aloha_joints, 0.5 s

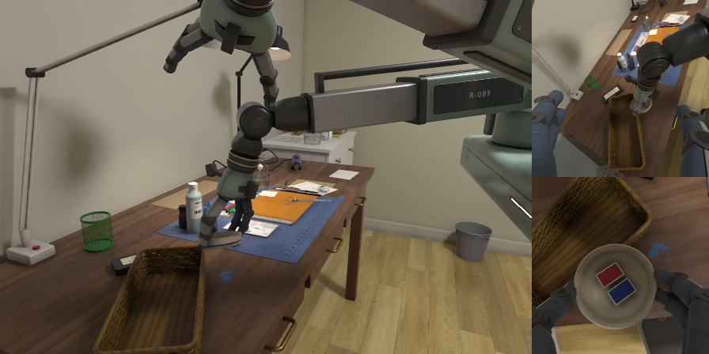R joints -27 84 188 -4 -69 134, 652 119 144, 26 6 -96, -27 -95 -13, 84, tips 0 -57 145, 12 46 147, -12 43 147. L joints 29 108 90 53 -95 -11, 588 251 453, 47 -65 -60, -88 -28 -38, 126, tips 0 75 145, 12 -74 147, -12 -74 147. Torso joints 687. Camera 377 754 462, 27 -92 -27, -96 -28 1
[0.513, 1.879, 0.090, 0.923, -1.666, -0.188, 1.00, 0.000, 0.075, 0.145, 0.012, -0.074, 0.147, -0.012, -0.074, 0.147, -0.468, 1.461, 0.188, -0.063, -1.199, 2.343, 0.66, 0.000, -0.057, 0.145, 0.012, 0.046, 0.147, -0.012, 0.043, 0.147, 0.687]

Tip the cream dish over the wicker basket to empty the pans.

[0.513, 1.879, 0.090, 0.923, -1.666, -0.188, 1.00, 0.000, 0.075, 0.145, 0.012, -0.074, 0.147, -0.012, -0.074, 0.147, -0.463, 1.464, 0.190, -0.039, -1.216, 2.365, 0.55, 0.000, -0.039, 0.146, 0.012, 0.031, 0.146, -0.012, 0.027, 0.145, 0.687]
